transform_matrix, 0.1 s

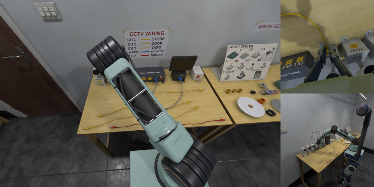R 667 226 58, 42 0 -91, 1 100 1, 11. Base. Camera -5 130 739, 62 -4 -78, -7 -100 0
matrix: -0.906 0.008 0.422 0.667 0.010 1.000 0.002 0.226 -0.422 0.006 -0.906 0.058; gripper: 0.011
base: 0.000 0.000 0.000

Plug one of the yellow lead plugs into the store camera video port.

matrix: -0.904 0.008 0.428 0.669 0.010 1.000 0.002 0.225 -0.428 0.006 -0.904 0.058; gripper: 0.000
